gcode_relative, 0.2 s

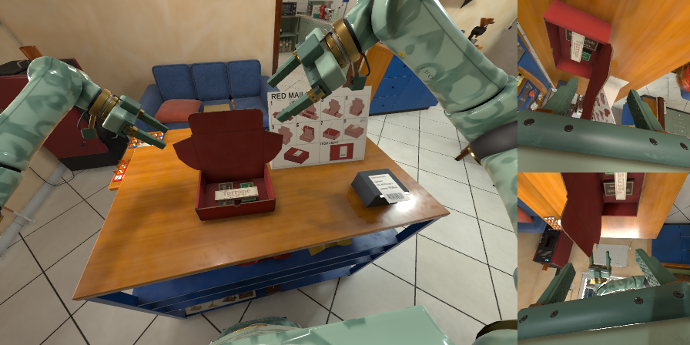R 499 -110 371, 23 68 -69, -95 0 -32, 93. L 598 203 237, 6 -64 -76, 99 14 -4, 76. Base. Head -9 47. Camera 138 -12 532, 68 -10 -73, -15 -99 0

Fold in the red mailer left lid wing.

T1 G91 G1 X37.4 Y0.3 Z-26.0
T2 G91 G1 X-0.5 Y-0.2 Z1.3
